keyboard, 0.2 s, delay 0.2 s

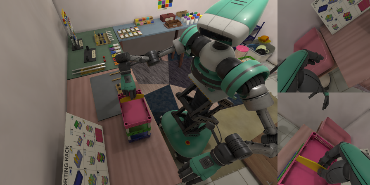R -62 626 514, 0 100 -7, 25 -7 -97, 0, tips 16 40 125, 24 53 126, 7 53 125, -11 43 56, -22 42 51. L 203 671 147, 0 100 1, 94 0 34, 96, tips 15 12 123, 21 -106 124, 4 -106 125, -13 -107 122, -28 -104 102. Base. Camera 907, -3 76 65, 100 4 0

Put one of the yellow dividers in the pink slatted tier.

R> f2 s2
